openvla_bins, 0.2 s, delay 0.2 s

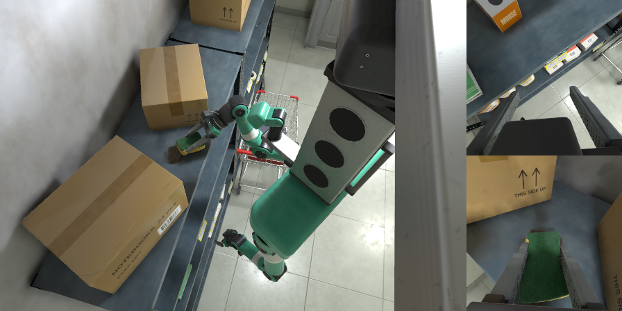R -174 -46 1156, -78 52 34, -34 -82 46, 47. L -58 442 1678, -36 13 92, 72 -59 36, 80. Base. Camera 2661, 3 -50 -87

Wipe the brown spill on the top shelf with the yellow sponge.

117 132 130 128 131 127 143 128 128 128 128 128 128 255 128 128 128
